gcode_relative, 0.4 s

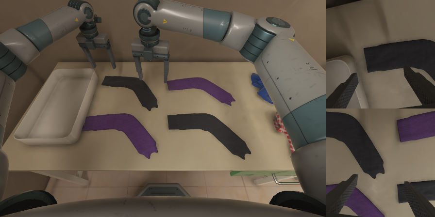R 595 46 987, -1 0 -100, -18 -98 0, 99. L 754 320 927, -1 0 -100, -7 -100 0, 99. Base. Head 0 55. Camera 129 2 1422, 57 0 -82, 0 -100 0

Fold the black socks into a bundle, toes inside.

T1 G91 G1 X-0.9 Y9.0 Z-37.9 A0.3 B-0.4 C-15.0 S79.0
T2 G91 G1 X2.1 Y0.1 Z-19.9 A-0.2 B-0.4 C-0.1 S79.0
